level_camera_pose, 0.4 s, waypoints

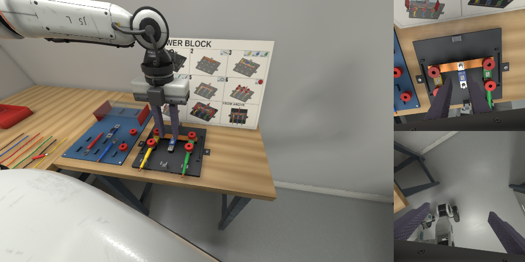R 408 179 16, 0 100 0, 69 0 -73, 128. L -87 299 282, -1 100 -10, 99 0 -15, 32. Base. Camera 365, 0 71 70, 100 0 0
R602545254500600500569500427128 L478575320499600490599500485032 B500500500

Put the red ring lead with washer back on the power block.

L450574320499600494599500485029
